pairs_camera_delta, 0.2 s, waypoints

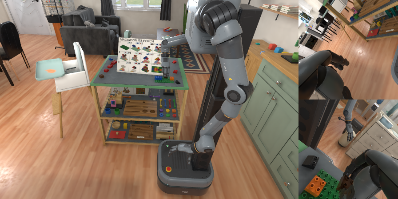R 139 -205 1387, -2 81 59, -3 59 -81, 25, tips 17 24 123, 25 66 125, 6 66 125, -14 43 57. L 191 359 1056, -22 86 46, 82 42 -39, 96, tips 17 13 122, 29 -106 123, 6 -107 125, -18 -107 121. Base. Camera 1520, 2 -81 -59

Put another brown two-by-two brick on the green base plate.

R: position x=+0 y=+9 z=-1 rotation rx=+0.1 ry=+0.0 rz=+0.2 grip=-15 thumb thumb_x=+4 thumb_y=+31 thumb_z=-11 index index_x=-1 index_y=-18 index_z=-6 middle middle_x=+0 middle_y=-14 middle_z=-5 ring ring_x=+0 ring_y=+0 ring_z=+0 | L: position x=+0 y=+0 z=+0 index index_x=+0 index_y=+0 index_z=+0 middle middle_x=+0 middle_y=+0 middle_z=+0 | base forward=+0 left=+0 turn_left=+0.0
